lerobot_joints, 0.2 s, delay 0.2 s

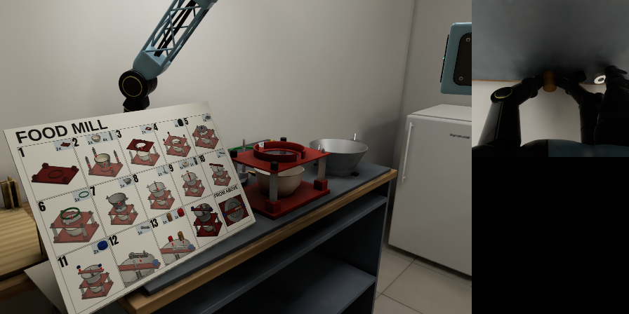R joints 6 74 11 66 -30 24 -54, 972 -4 43, 32 -4 -95, 25 97 4, 19, tips 0 -23 175, 30 106 171, 0 19 177, -30 105 171. Torso joints 687. Base. Camera 175 722 393, 47 -83 -29, -87 -50 0
{"j1.pos": 5.7, "j2.pos": 74.2, "j3.pos": 11.4, "j4.pos": 65.8, "j5.pos": -29.9, "j6.pos": 24.4, "j7.pos": -53.7, "grip.pos": 12, "thumb_x.pos": 0.0, "thumb_y.pos": -23.4, "thumb_z.pos": 175.1, "index_x.pos": 30.3, "index_y.pos": 105.8, "index_z.pos": 171.0, "middle_x.pos": 0.0, "middle_y.pos": 18.6, "middle_z.pos": 177.5, "ring_x.pos": -30.3, "ring_y.pos": 105.1, "ring_z.pos": 171.0, "t1.pos": 687.1, "forward.pos": 0.0, "left.pos": 0.0, "turn_left.pos": 0.0}

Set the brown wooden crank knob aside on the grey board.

{"j1.pos": 7.3, "j2.pos": 70.0, "j3.pos": 11.8, "j4.pos": 70.4, "j5.pos": -29.8, "j6.pos": 23.9, "j7.pos": -54.3, "grip.pos": 3, "thumb_x.pos": 0.0, "thumb_y.pos": -4.3, "thumb_z.pos": 167.6, "index_x.pos": 30.3, "index_y.pos": 97.9, "index_z.pos": 175.2, "middle_x.pos": 0.0, "middle_y.pos": -11.5, "middle_z.pos": 162.8, "ring_x.pos": -30.3, "ring_y.pos": 95.8, "ring_z.pos": 175.8, "t1.pos": 687.2, "forward.pos": 0.0, "left.pos": 0.0, "turn_left.pos": 0.0}
